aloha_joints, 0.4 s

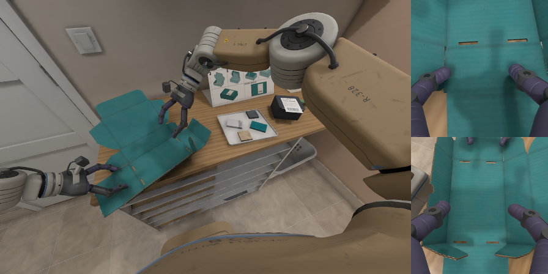R joints 107 1 -122 50 -34 66 146, 465 10 140, -29 60 -75, 90 44 0, 69, tips 0 -43 146, 0 43 147. L joints 56 66 -63 121 -51 -4 161, 384 213 26, 30 -60 -74, -90 -44 0, 70, tips 0 43 146, 0 -43 147. Torso joints 465. Base. Camera 100 -20 481, 63 -19 -76, -28 -96 0
[0.977, 1.155, -1.103, 2.118, -0.883, -0.065, 2.809, 0.55, 0.000, 0.043, 0.146, 0.000, -0.043, 0.147, 1.869, 0.012, -2.131, 0.868, -0.596, 1.152, 2.543, 0.55, 0.000, -0.043, 0.146, 0.000, 0.043, 0.147, 0.465, 0.000, 0.000, 0.000]

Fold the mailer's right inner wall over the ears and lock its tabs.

[0.973, 1.149, -1.104, 2.130, -0.880, -0.084, 2.825, 0.55, 0.000, 0.044, 0.146, 0.000, -0.043, 0.147, 1.841, -0.009, -2.121, 0.869, -0.593, 1.121, 2.542, 0.55, 0.000, -0.044, 0.146, 0.000, 0.043, 0.147, 0.465, 0.000, 0.000, 0.000]
